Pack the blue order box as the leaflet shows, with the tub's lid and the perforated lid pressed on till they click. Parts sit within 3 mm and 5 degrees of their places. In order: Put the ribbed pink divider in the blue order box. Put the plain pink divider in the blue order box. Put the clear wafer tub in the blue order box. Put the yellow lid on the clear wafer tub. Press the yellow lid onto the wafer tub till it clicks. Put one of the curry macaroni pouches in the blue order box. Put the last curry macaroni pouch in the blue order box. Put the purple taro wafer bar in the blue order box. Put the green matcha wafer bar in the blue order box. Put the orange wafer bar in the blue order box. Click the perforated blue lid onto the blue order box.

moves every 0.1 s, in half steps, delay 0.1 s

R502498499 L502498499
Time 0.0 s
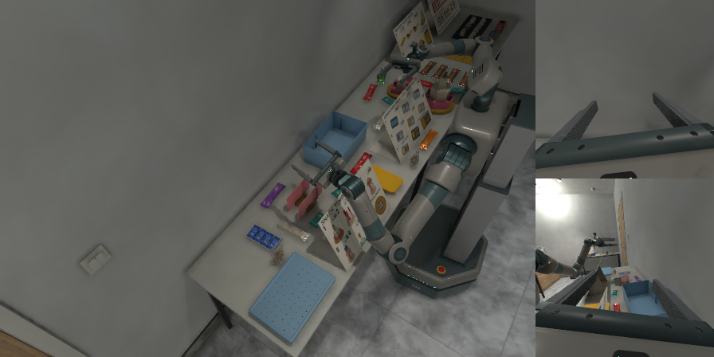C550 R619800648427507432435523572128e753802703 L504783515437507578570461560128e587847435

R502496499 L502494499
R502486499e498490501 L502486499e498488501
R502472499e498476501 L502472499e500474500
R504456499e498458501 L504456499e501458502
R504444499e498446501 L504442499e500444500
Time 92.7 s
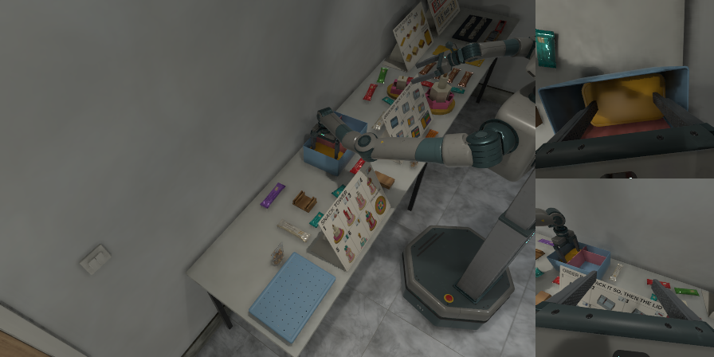C550 R651798653424557532539500592128e785770645 L535876599500600500419500559128e573792525

L514504488
L515504487
L513504487
hold
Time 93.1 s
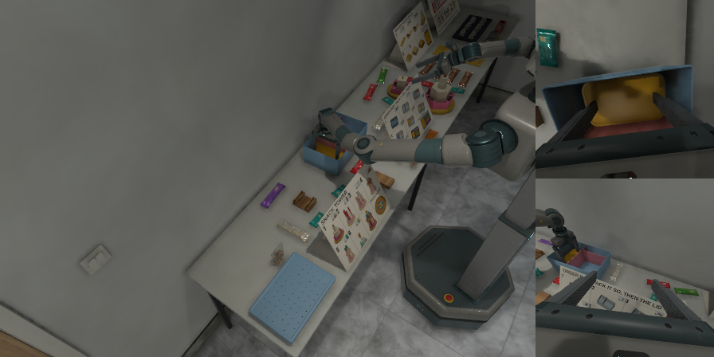C550 R651798653424557532539500592128e785770645 L537876598500600500419500559128e572793522

L506502492
L503494495
L503480495
L502460496
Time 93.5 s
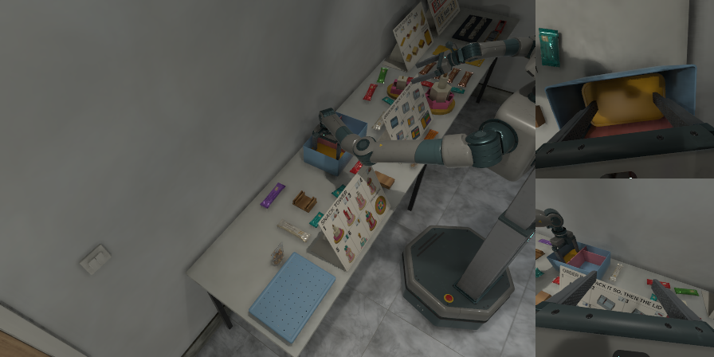C550 R651798653424557532539500592128e786770645 L537876598500600500419500559128e572794521

L502438496
L502418496
L502404496
L500406497
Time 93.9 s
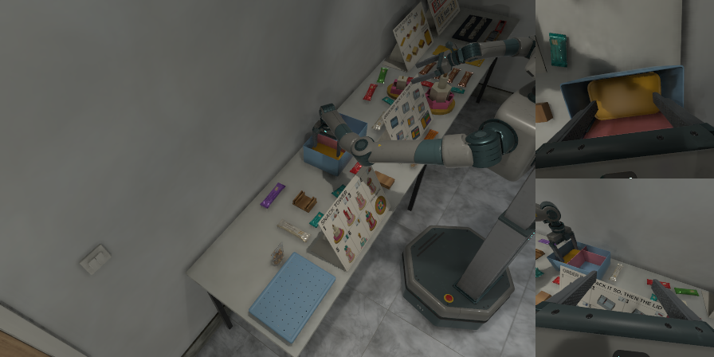C550 R651798653424557532539500592128e786770645 L537867597500600500419500559128e569791518

L502420499
L500446497
hold
hold
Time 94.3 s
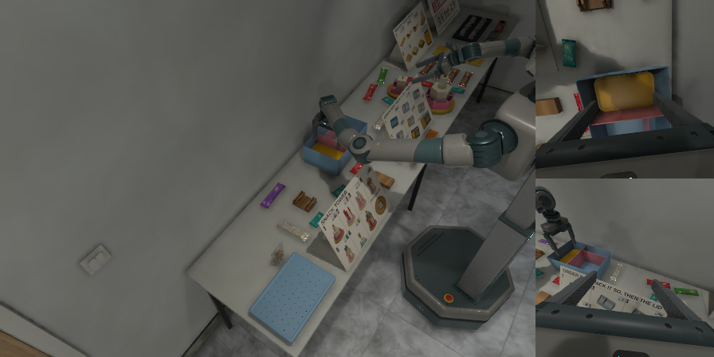C550 R651798653424557532539500592128e786770645 L537856597500600500419500559128e566786517

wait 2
L502498499
L502502499
L502518499
L503540500
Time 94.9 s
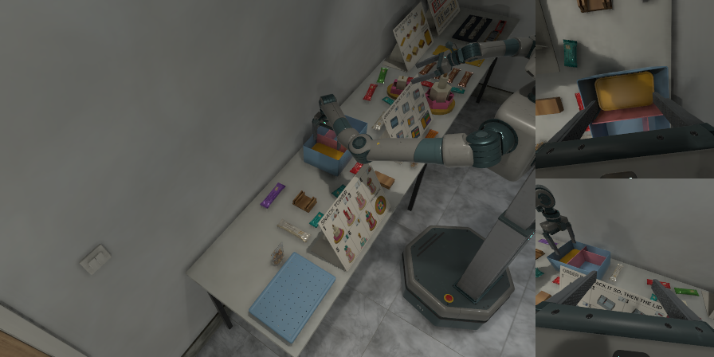C550 R651798653424557532539500592128e786770645 L537855597500600500419500559128e566786517

L503568500
L504584502
L503586500
L503576500
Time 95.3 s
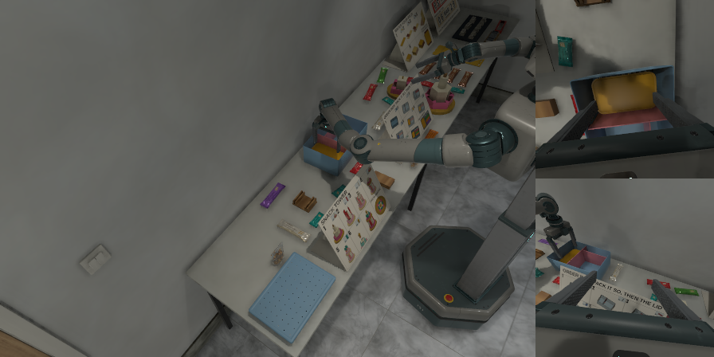C550 R651798653424557532539500592128e786770645 L537863598500600500419500559128e568789518

L500556500
L502540499
L502528499
L502520499
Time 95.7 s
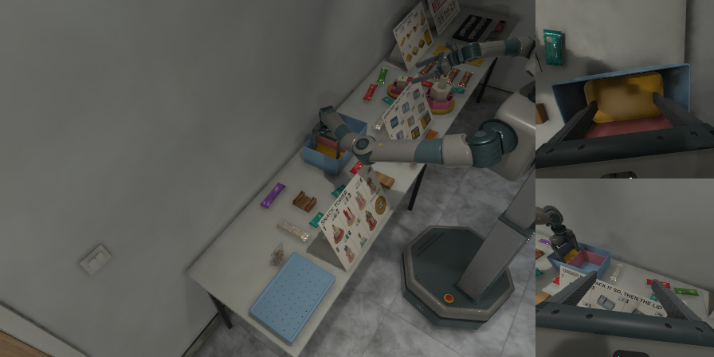C550 R651798653424557532539500592128e785770645 L538874598500600500419501559128e571793521

L499514496
L498506494
L498504491
L497504490
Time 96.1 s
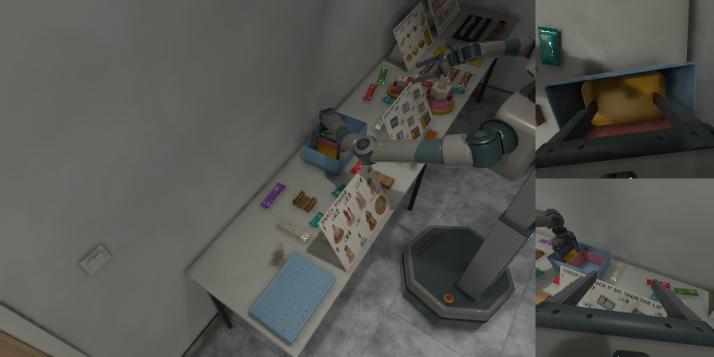C550 R651798653424557532539500592128e786770645 L538876598500600500419500559128e572794521

hold
L497502490
L498494491
L499482493
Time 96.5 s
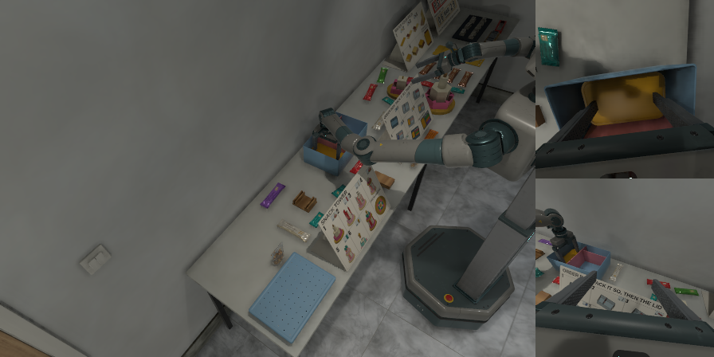C550 R651798653424557532539500592128e786770645 L537876598500600500419500559128e572794521

L500462494
L500438497
L502416499
L500402497
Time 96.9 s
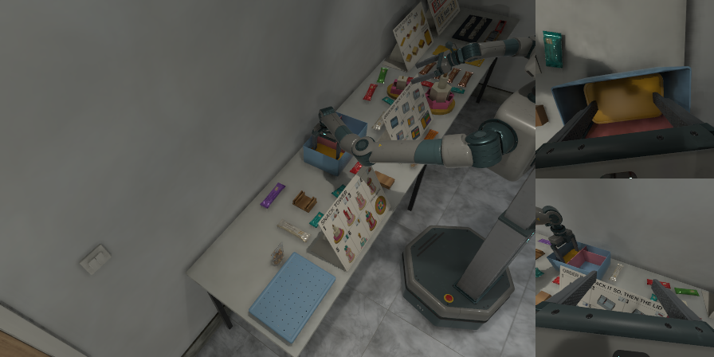C550 R651798653424557532539500592128e785770645 L537872597500600500419500559128e570792519

L502406496
L503420497
L503446497
hold
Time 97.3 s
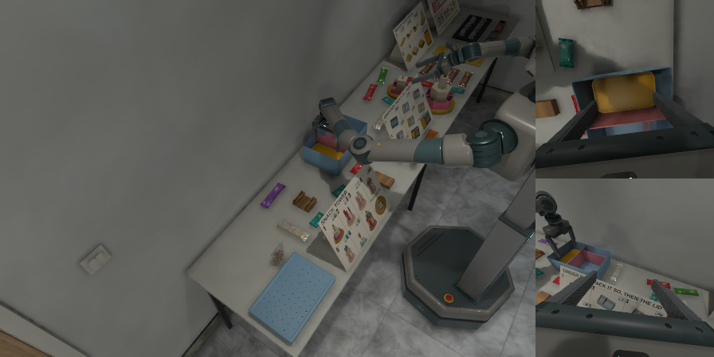C550 R651798653424557532539500592128e786770645 L537858597500600500419500559128e566787517

hold
hold
hold
L500498497
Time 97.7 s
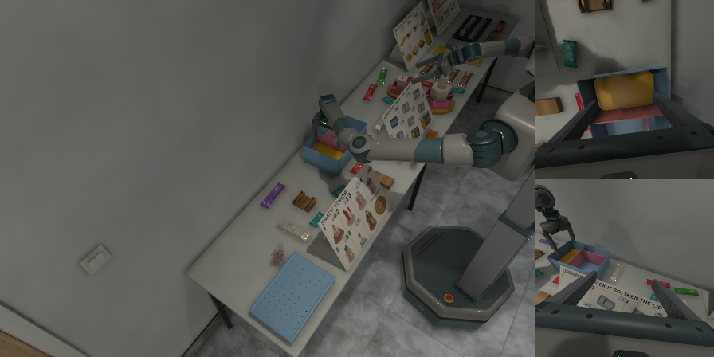C550 R651798653424557532539500592128e786770645 L537855597500600500419500559128e566785517

hold
R503504487500496497460 L502488490504506502500
R503518469500490494460 L503472479507516505500
R504538442503480487460 L506448464510532512500
R505558412506464479471 L506426448514548520500
R507574387507448471500 L510412440517564527500
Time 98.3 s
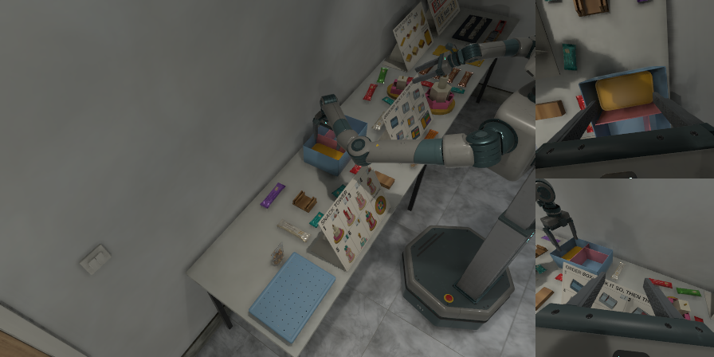C550 R652800650425559529535499594079e785770645 L537852596498600502423497564128e563785511

R510584372507432465500 L509408435518574534500
R512588368506422466500e468488511 L510408437517580538500
R513588369504416468500e460484515 L509412443513582544500
R514586373502412472500 L509414445511582548500
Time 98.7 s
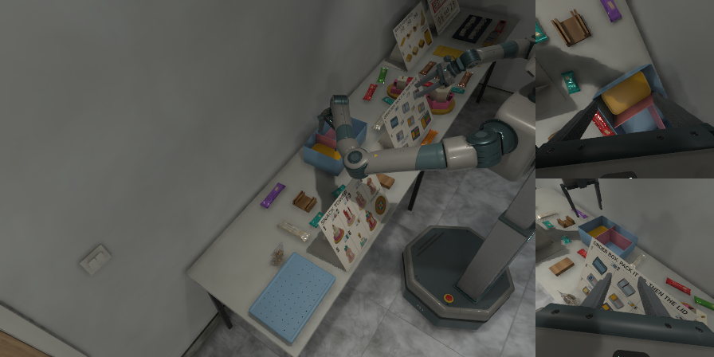C550 R653813632430570508504492600060e783770646 L538838587484597515453478585128e556782491

R515584378501410476500 L509414448507582552500
R515588378497410481500 L508414447504580554500
R516592379496408485500 L509412445501576557500
R517600387492412491500 L509410443498574559500
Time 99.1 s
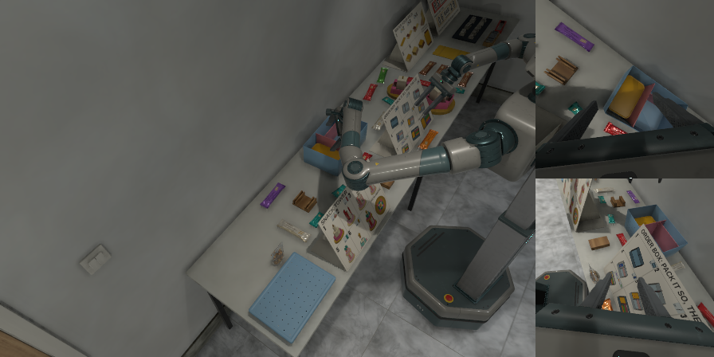C550 R654827613443580479457493590060e775770648 L539825579468590531501468595128e553776473

R516604398492420496500 L511406441494570565500
R516600419492436499500 L511404441493566566500
R512584446493454501500 L513400437491560565500
R510562468496472501500 L514406442489550556500
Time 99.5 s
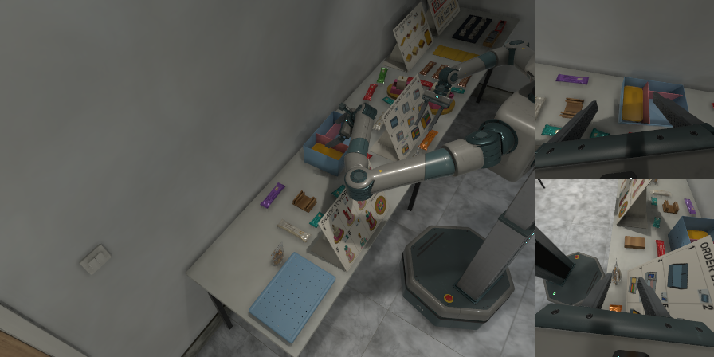C550 R656842597461580454423499563060e765778648 L540811570454577545546478586128e552769457

L513418447490538545500
L512440461494524531500
R503504497500498500500 L506462476
hold
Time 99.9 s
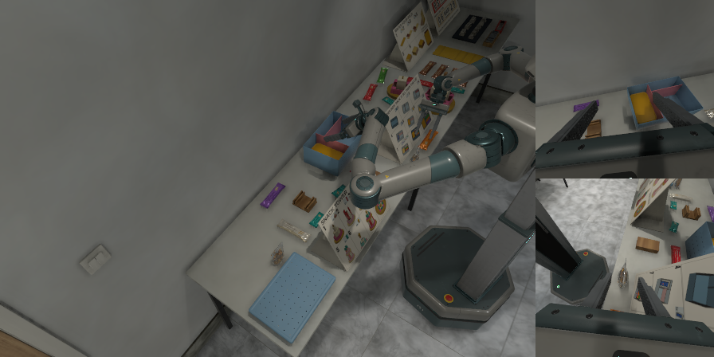C550 R657850593467579448415500553060e762783647 L541798561447566553569497573128e554763444

hold
hold
hold
hold
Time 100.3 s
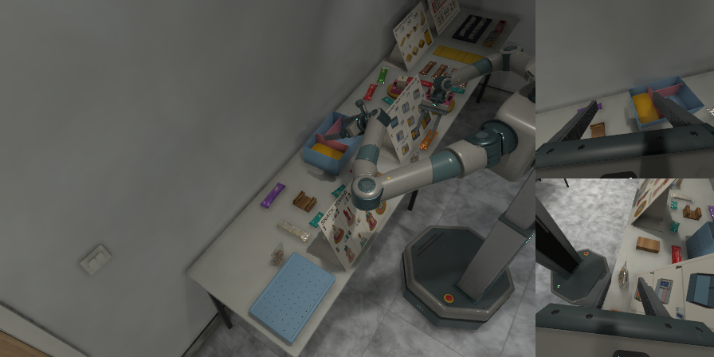C550 R657851593467579448415500553060e761783647 L542796560446564554570499571128e555762442

hold
L503498500
R501498502 L503498503
L504498505
hold
R503498500
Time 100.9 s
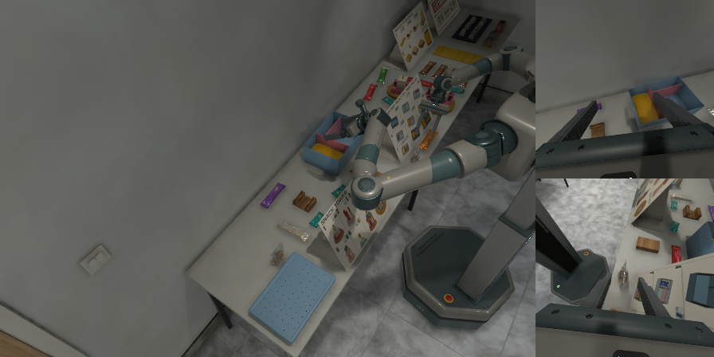C550 R657850593467579448415500553060e761783647 L542796560446564554570499571128e554762443

hold
hold
R497512490500498500475
R490528482500496500500e475514498
R481550469500494500500
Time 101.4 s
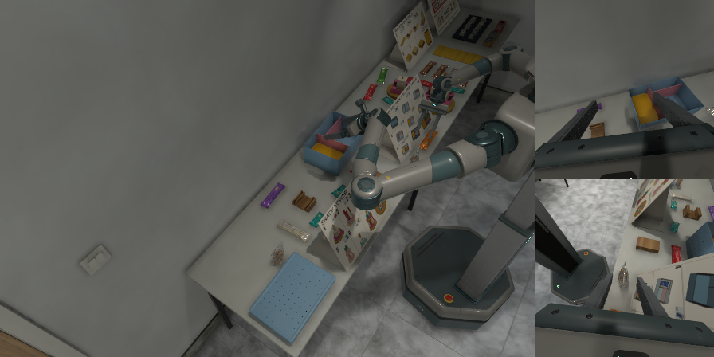C550 R657851592468579448415500553040e761783647 L542796561446564554570499571128e554762443

R475562461498494501500
R475562458498494501500
R481558461
R483544467
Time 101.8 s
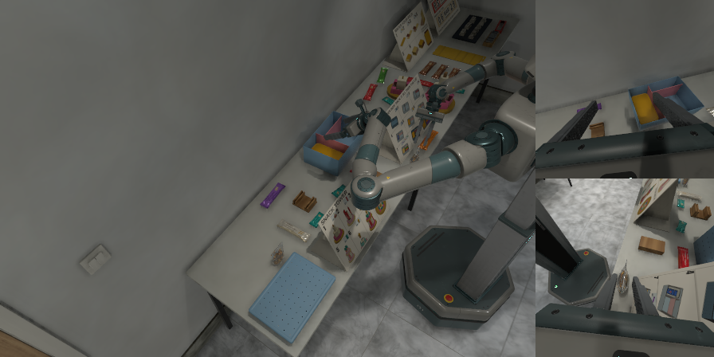C550 R653860587469579446413500550035e755788645 L542796561446564554570499571128e554762443

R488536473
R493524482
hold
hold
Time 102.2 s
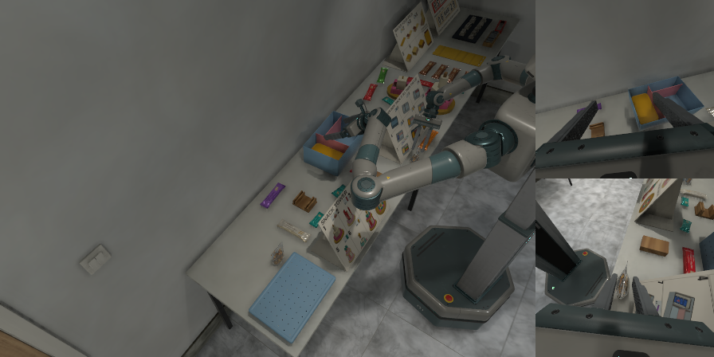C550 R651866583469578446413500550035e751793644 L542796561446564554570499571128e554762443

hold
hold
R502498499500500500465
hold
hold
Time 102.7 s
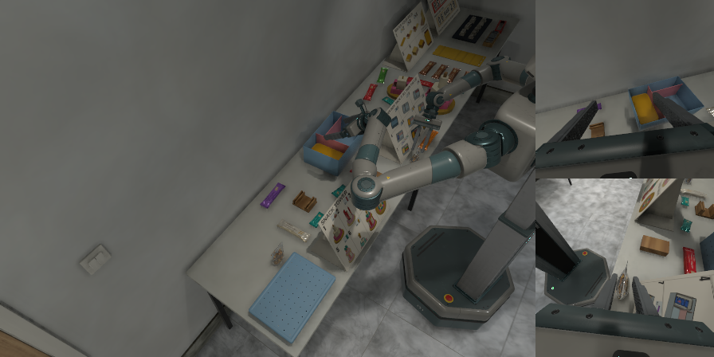C550 R651866583469578446413500550027e751794643 L542796561446564554570499571128e554762443

hold
hold
hold
R503476497
R503452500501502502500
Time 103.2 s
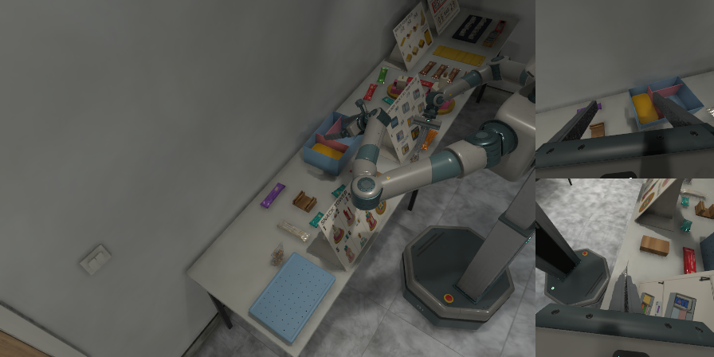C550 R651866583469579446413500550003e751794643 L542796561446564554570499571128e554762443

R500416503501514502500
R495392507500528500500e522446520
R489372515500550500500e537446519
R485362523498568501500e541452515
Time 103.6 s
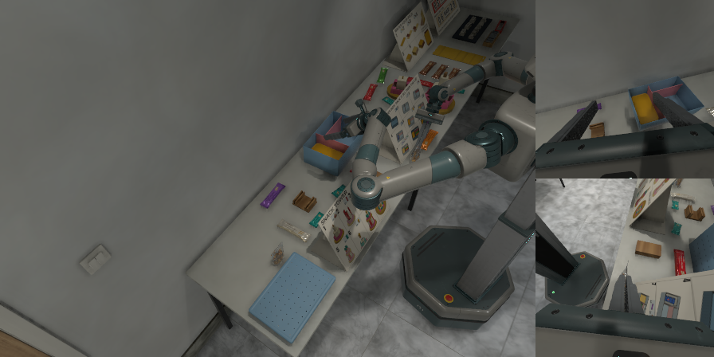C550 R650854583465579450418500557003e753789645 L542796561446564554570499571128e554762443

R481362534498582501500
R478366542498588501500
R474372550498594501500
R472376557498596501500
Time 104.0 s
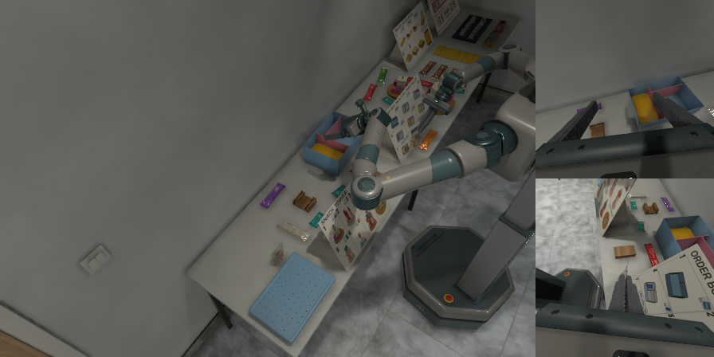C550 R647834589448579468448500585003e759782648 L542796561446564554570499571128e554762443

R470380564500598503500
R471384571500600503500
R471386577500600503500e404460507
R470386583500602503500e385446505
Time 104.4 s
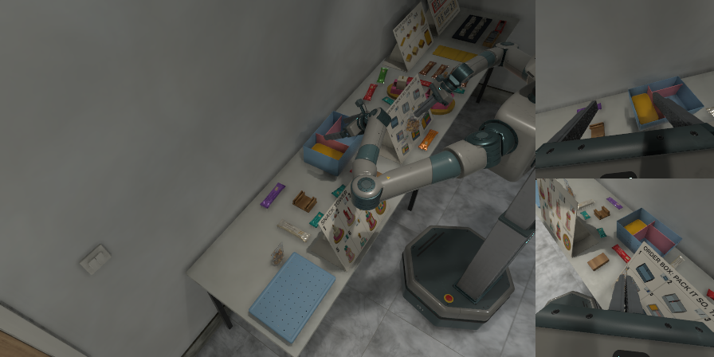C550 R643816599439579498497500600003e753778649 L542796561446564554570499571128e554762443

R470386588500598503500e378432501
R470386588501592502500
R475398579500576500500
R480416564500558500500e425428495
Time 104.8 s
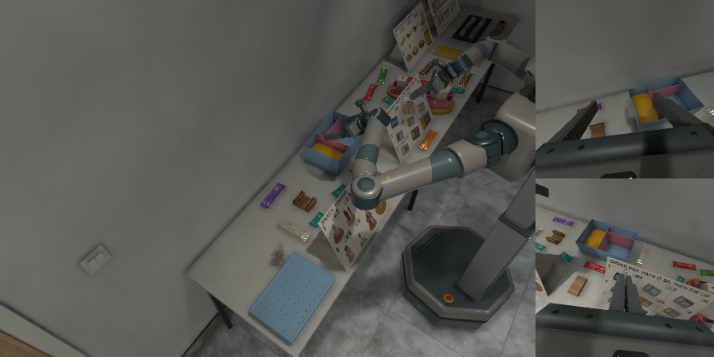C550 R637798612445578529546501589003e736769650 L542796561446564554570499571128e554762443

R489442543500536500500e459442498
Re480460498
hold
hold
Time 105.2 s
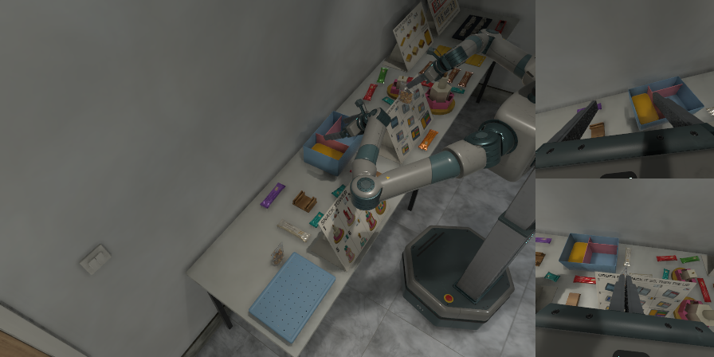C550 R635789619452578539563500577003e727759649 L542796561446564554570499571128e554762443

hold
hold
B501501501
B508505507
B518512517
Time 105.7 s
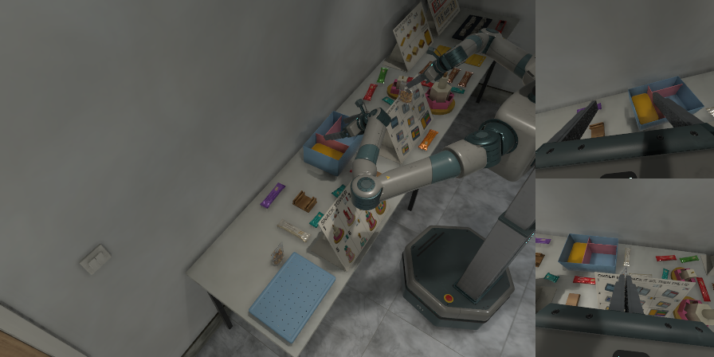C550 R635789619452578539564500577003e726758649 L542796560446564554570499571128e554762443

B530520528
B539526536
R492502499502502499500 B546531543
B550535547
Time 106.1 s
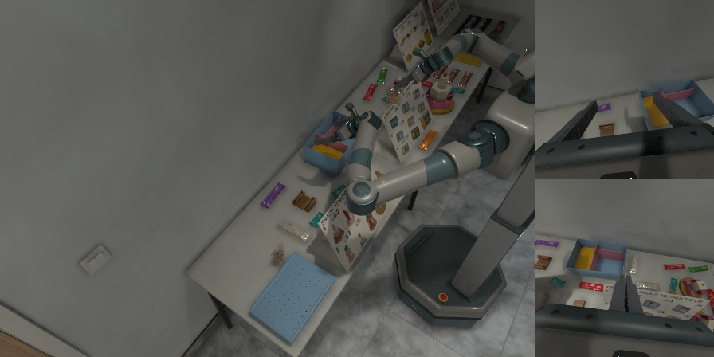C550 R615789618449578536558501582003e704759654 L526796553442564550565500576128e546762436

B550535548
B547533546
B542529541
B534524533
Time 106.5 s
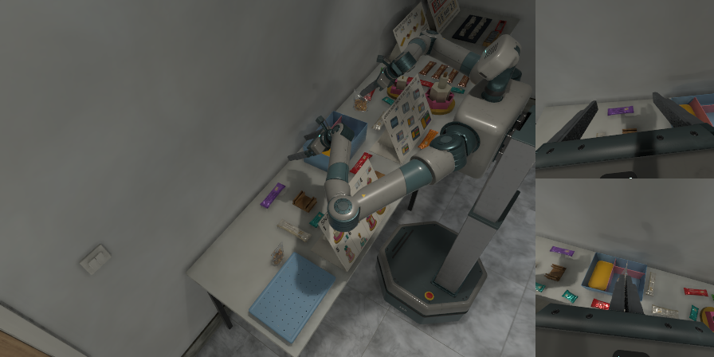C550 R575790610445578529547500588003e659758657 L495797533436564542554499584128e532762421

B524516523
B512508512
hold
hold
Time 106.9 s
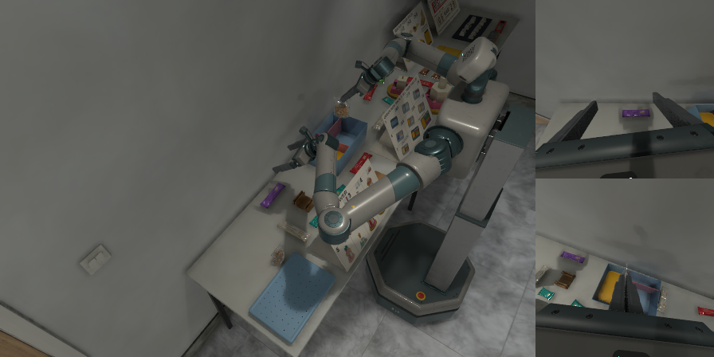C550 R554790603443578526541500591003e635758657 L480797521433564538548499588128e525762412

hold
hold
hold
hold
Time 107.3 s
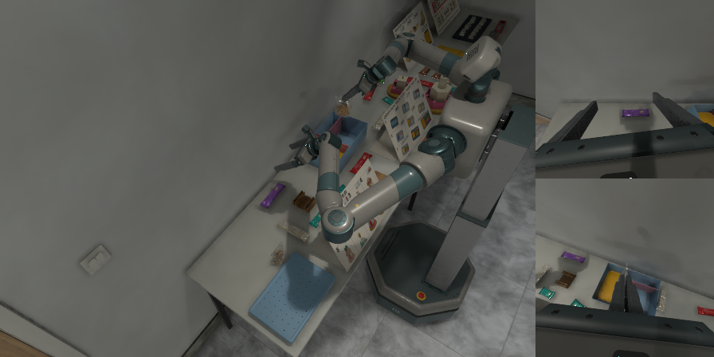C550 R556789603443578525541500591003e635758657 L482796522433564537548499588128e526762412

hold
hold
hold
hold
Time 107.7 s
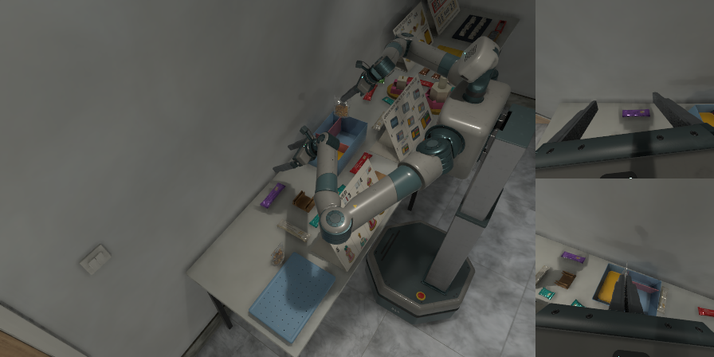C550 R555789603443578526541500591003e635758657 L481796521433564537548499588128e525762412

hold
R498508521500512500500e503488503
R495516542500526500500e505476506
R493528571500546500500e498452501
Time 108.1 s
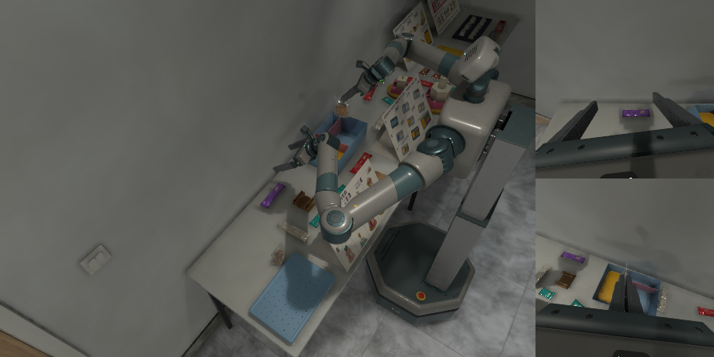C550 R555790604443578526542500591003e635758657 L481796521433564537548499588128e526762412

R491534587500562500500e489434496
R491540598500578500500e477420488
R490540601500586500500e463412475
R494542599501592502500e451416463
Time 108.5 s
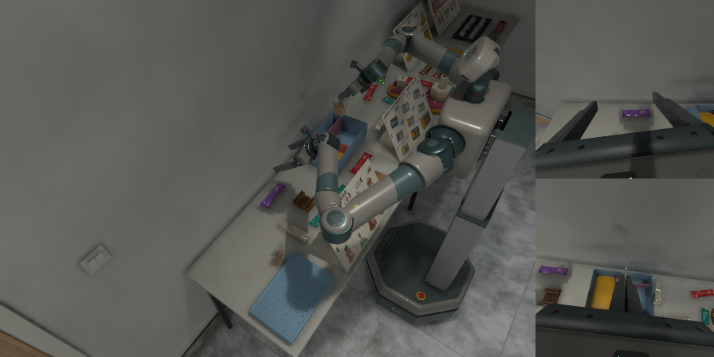C550 R553795616453578541566500575003e634749657 L481796522433564537548499588128e526762412

R497540596501592502500e445420455
R500540592501594502500e439432448
R502542587501594502500e439450446
R501548581500594500500e433476443
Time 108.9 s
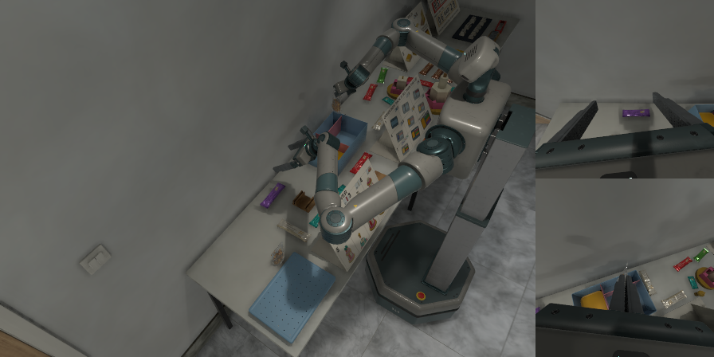C550 R552802631478578558594500535003e626737651 L481796521433564537548499588128e526762412

R501556576500594500500e433498443
R501566570501594502500e430522442
R503576565501592502500e434550446
R502588554503584501500
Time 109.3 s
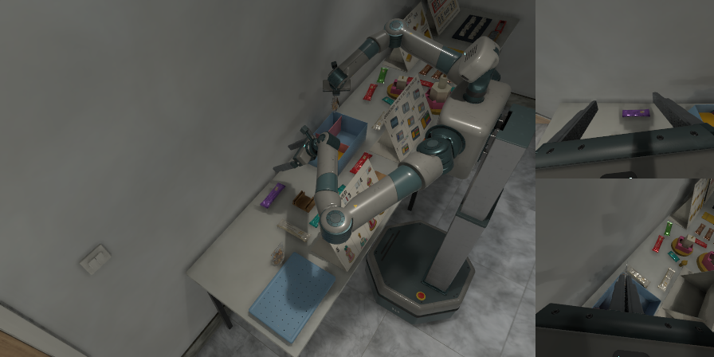C550 R552811643510578561599499485003e616734642 L481796521433564537548499588128e526762412

R504596542501574502500
R504592529501552502500
R505578515499528503500
R505552506
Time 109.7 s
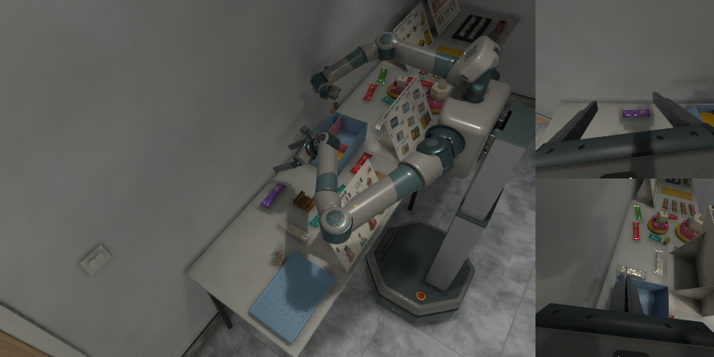C550 R551825651535578552584500445003e608746635 L481796522433564537548499588128e526762412

hold
R504510500
hold
hold
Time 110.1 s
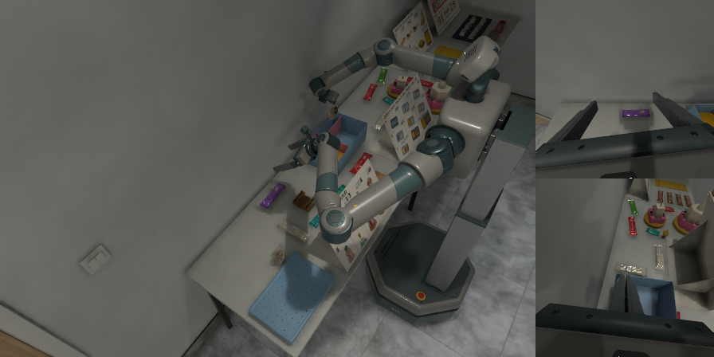C550 R552831651536579550581500441003e607751634 L481796521433564537548499588128e526762412

hold
R503522501
R504546500
R504580500
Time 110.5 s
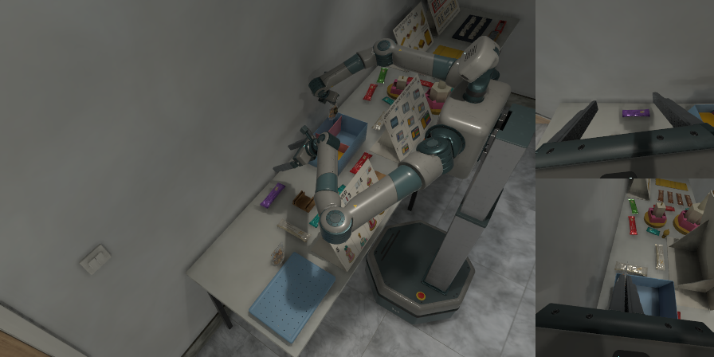C550 R551833651536579550581500441003e607751634 L481796521433564537548499588128e526762412

R503600501
R502614499
R502616499
R504606498
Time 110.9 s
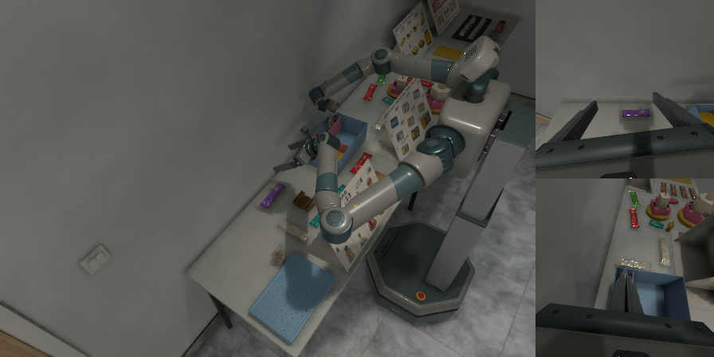C550 R551848651537579550581499441003e605760631 L481796521433564537548499588128e526762412

R504588500
R504568498
R504548500
R504530500
